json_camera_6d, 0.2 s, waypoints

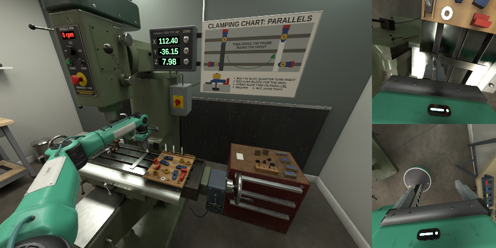R 539 169 43, 0 91 41, 85 22 -48, 110. L -259 150 893, 4 86 51, -31 49 -81, 8. Base. Head 32 24. Camera 553, 0 -91 -41
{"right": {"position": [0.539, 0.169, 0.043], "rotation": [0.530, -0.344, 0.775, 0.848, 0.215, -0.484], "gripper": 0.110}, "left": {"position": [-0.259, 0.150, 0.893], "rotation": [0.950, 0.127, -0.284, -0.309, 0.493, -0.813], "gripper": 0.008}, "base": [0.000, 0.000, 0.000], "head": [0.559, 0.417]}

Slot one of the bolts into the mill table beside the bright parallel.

{"right": {"position": [0.538, 0.169, 0.043], "rotation": [0.530, -0.345, 0.775, 0.848, 0.215, -0.484], "gripper": 0.110}, "left": {"position": [-0.260, 0.155, 0.894], "rotation": [0.951, 0.122, -0.286, -0.309, 0.466, -0.829], "gripper": 0.000}, "base": [0.000, 0.000, 0.000], "head": [0.559, 0.417]}
